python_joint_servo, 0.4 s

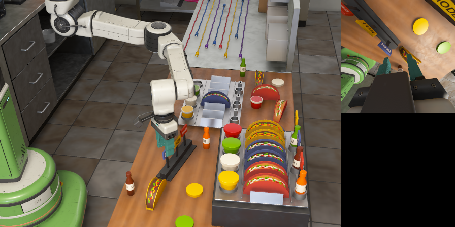R joints 15 85 94 68 -87 -85 -113, 689 -458 971, 0 0 -100, 50 -87 0, 45. Torso joints 459. Base. Camera 725 -1620 1917, -1 82 -57, 100 -2 -4
arm.servo_j([0.256, 1.488, 1.634, 1.193, -1.520, -1.484, -1.977])
arm.gripper.move(0.045)
torso.move(0.459)
base.move(0.000, 0.000, 0.000)

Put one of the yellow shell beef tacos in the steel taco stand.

arm.servo_j([0.450, 1.447, 1.634, 0.993, -1.499, -1.449, -2.526])
